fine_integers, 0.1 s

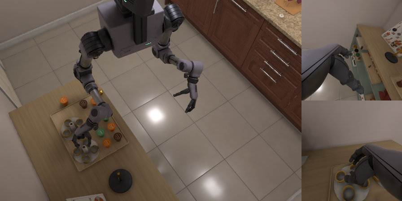R 309 -464 112, 53 -22 -82, -38 -92 1, 44, tips 15 17 124, 23 77 125, 5 76 125, -11 40 66, -27 38 60. L 356 142 208, -2 -72 -69, -95 -20 23, 96, tips 15 12 123, 26 -105 124, 5 -106 125, -16 -106 122, -40 -102 103. Base. Camera 972 -397 1614, -44 24 -87, 45 89 2
30876,-46404,11202,28295,-5623,8882,4383,1493,1736,12421,2317,7656,12493,500,7583,12497,-1131,4012,6605,-2705,3765,5977,35638,14224,20802,19458,-14316,5867,9600,1503,1198,12309,2592,-10543,12444,500,-10619,12530,-1612,-10633,12169,-3972,-10202,10318,0,0,0

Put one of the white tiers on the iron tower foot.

30688,-46461,10184,28349,-5590,8915,4415,1493,1712,12422,2303,7607,12500,500,7581,12496,-1132,4021,6583,-2713,3704,5955,35663,14258,20826,19449,-14332,5867,9600,1500,1194,12310,2592,-10540,12445,500,-10616,12531,-1611,-10632,12168,-3972,-10201,10319,-6,-13,0
